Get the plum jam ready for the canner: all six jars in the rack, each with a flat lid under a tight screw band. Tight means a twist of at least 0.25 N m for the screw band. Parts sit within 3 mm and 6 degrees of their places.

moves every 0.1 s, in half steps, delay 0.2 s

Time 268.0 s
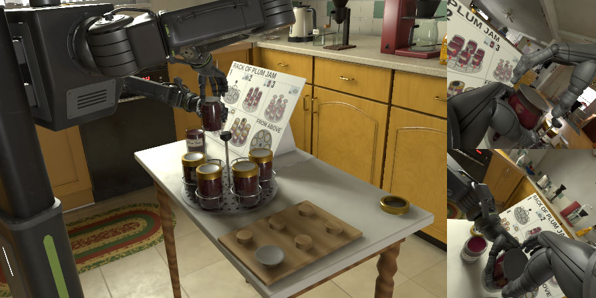C523 R483575536500600500544500590071t513498605i518581605m504581605r489581603l477582589e521510459 L484586533516517403401500484056t513496605i517428605m503427606r490426603l476424591e384556570

R499480497t500496500i500503500m500504500r500504500l500502499
R502462496t500495500i500505500m500505500r500505500l500503498
R516462483
R539476467499502502500
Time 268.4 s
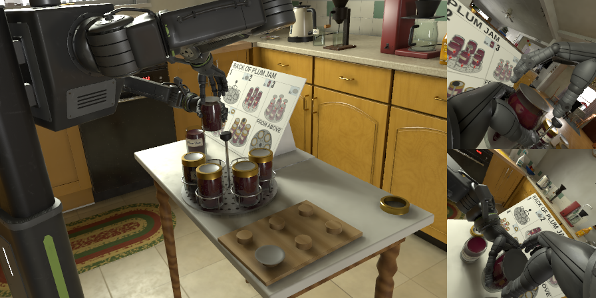C523 R483574536500600500544500590073t513496605i518582606m504582605r489582603l477583589e521509459 L484586533516517403401500484056t513496605i517428605m503427606r490426603l476424591e384556570

R575496439500508500500e518504410
R607514416500516500500e522516376
R632526399500526500500e516522354
R643534388500532500500e505532354
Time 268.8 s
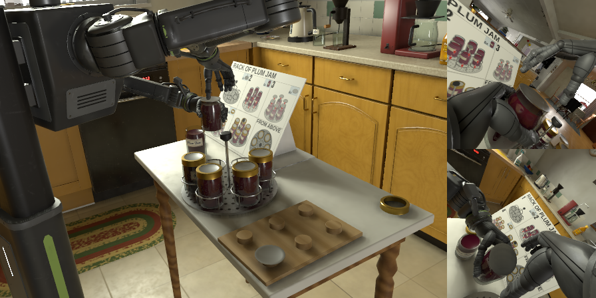C523 R491570531500600500546500589081t513493604i518586605m504586605r489586603l477585587e522508452 L484586533516517403401500484056t513496605i517428605m503427606r490426603l476424591e384556570

R647538385498538499500
R648540386498542499500
R648544386498544499500
R648544388498546499500
